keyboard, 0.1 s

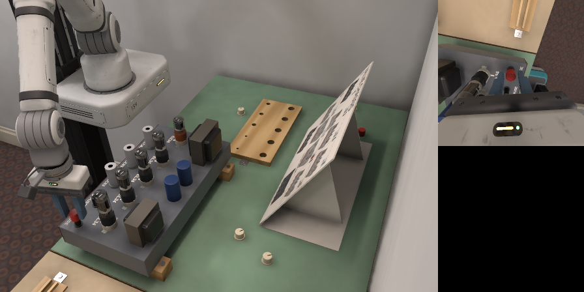R -354 664 623, 0 100 0, -99 0 17, 31. Base. Camera 795, -3 62 78, 100 6 0

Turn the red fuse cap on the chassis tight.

> r1 q12
